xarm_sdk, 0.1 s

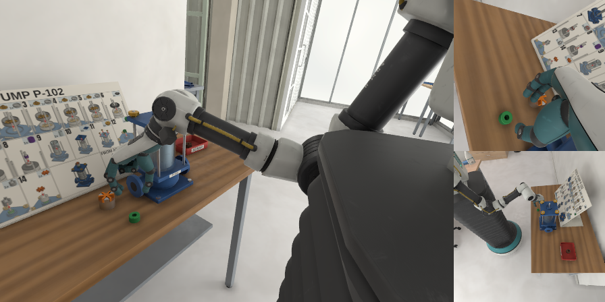R 500 -226 95, 0 1 -100, 93 36 0, 42, tips 14 18 124, 24 75 125, 7 75 125, -9 40 66, -21 39 59. Base. Camera 211 210 435, 16 -90 -42, -97 -22 10
arm.set_servo_cartesian([500.3, -226.0, 94.5, 179.8, -0.3, 111.0])
arm.set_gripper_position(373)
arm.move_thumb(14.3, 17.9, 123.8)
arm.move_index(23.8, 75.2, 125.2)
arm.move_middle(6.6, 74.9, 125.1)
arm.move_ring(-9.5, 39.9, 66.0)
arm.move_little(-21.0, 38.6, 59.2)
base.move(0.0, 0.0, 0.0)

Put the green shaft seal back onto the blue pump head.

arm.set_servo_cartesian([500.2, -226.3, 67.9, 179.5, -0.4, 112.5])
arm.set_gripper_position(375)
arm.move_thumb(14.5, 18.0, 123.9)
arm.move_index(23.7, 75.9, 125.3)
arm.move_middle(6.6, 74.5, 125.0)
arm.move_ring(-9.5, 40.0, 65.4)
arm.move_little(-20.8, 38.5, 59.1)
base.move(0.0, -0.1, 0.0)
